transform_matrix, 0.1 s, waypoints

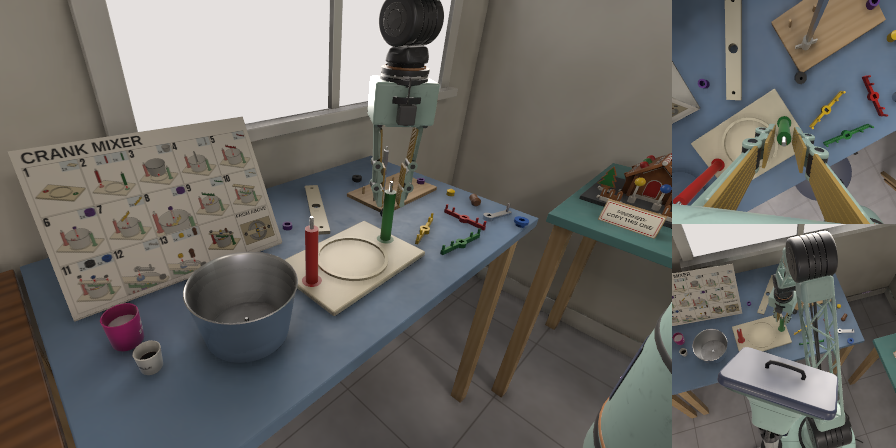R 610 182 132, 0 0 -100, -36 -93 0, 35. Base. Camera -10 607 488, 78 -37 -51, -41 -91 3
matrix: 0.935 -0.356 0.002 0.610 -0.356 -0.935 0.003 0.182 0.001 -0.004 -1.000 0.132; gripper: 0.035
base: 0.000 0.000 0.000

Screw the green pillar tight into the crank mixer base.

matrix: 0.958 0.288 0.000 0.610 0.288 -0.958 0.004 0.182 0.001 -0.004 -1.000 0.132
base: 0.000 0.001 0.000
